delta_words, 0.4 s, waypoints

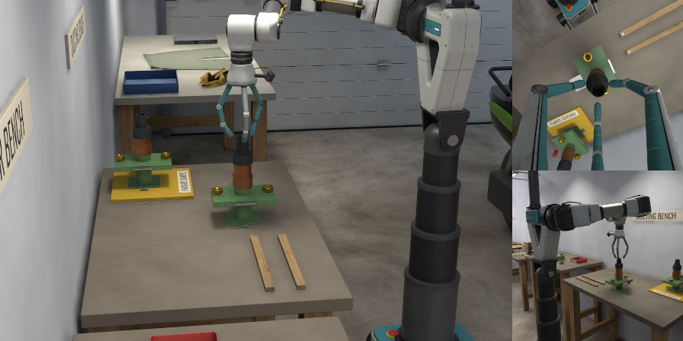R -39 636 2102, 0 100 -1, -76 0 -65, 54, tips 0 -34 200, 28 17 200, -28 16 200. Camera 1707, 0 33 94, 100 0 0

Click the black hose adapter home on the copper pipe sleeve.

R right 1 down 33 tipaway 0 open 1i500500500m500500500
